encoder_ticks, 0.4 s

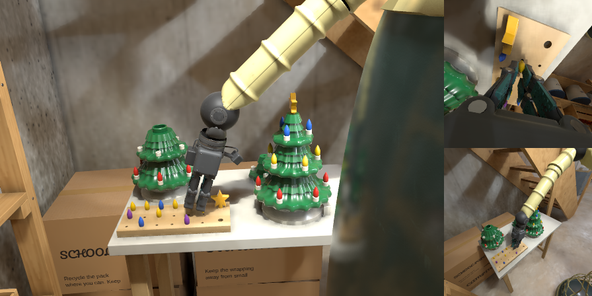R joints 119 17 39 103 -63 -29 -5, 751 16 57, 13 28 -95, -91 40 -1, 12. Torso joints 620. Base. Camera -21 276 504, 85 -37 -36, -42 -91 -6
3408,2246,2490,3223,1336,1714,1990,12,620,0,0,2048

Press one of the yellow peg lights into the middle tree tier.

3368,2310,2658,3120,1436,1479,1615,0,621,0,0,2048
